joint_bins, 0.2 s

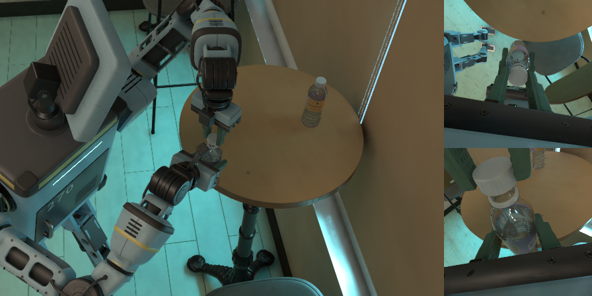R joints 92 1 -60 98 -100 58 -1, 383 222 1220, -3 90 -44, 100 3 0, 49. L joints -12 142 60 99 -43 98 138, 383 217 1313, 0 0 -100, 100 -5 0, 29. Torso joints 481. Camera 872 -575 2379, -33 56 -77, 82 57 6

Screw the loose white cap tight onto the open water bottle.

128 128 128 128 128 128 128 109 128 128 128 129 128 127 128 60 128
